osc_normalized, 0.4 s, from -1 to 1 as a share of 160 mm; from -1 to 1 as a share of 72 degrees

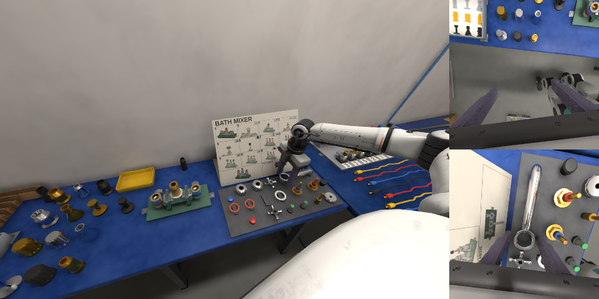R 392 -500 37, 0 0 -100, -97 23 0, 64. L 319 359 312, 0 0 -100, 0 -100 0, 128. Base. Head -30 40. Camera 144 -42 577, 66 -38 -64, -50 -87 0

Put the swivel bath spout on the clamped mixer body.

[0.001, -0.001, -0.058, 0.000, 0.000, 0.000, 0.00, 0.000, 0.000, 0.000, 0.000, 0.000, 0.000, -1.00, 0.000, 0.000, 0.000, 0.000, 0.000]
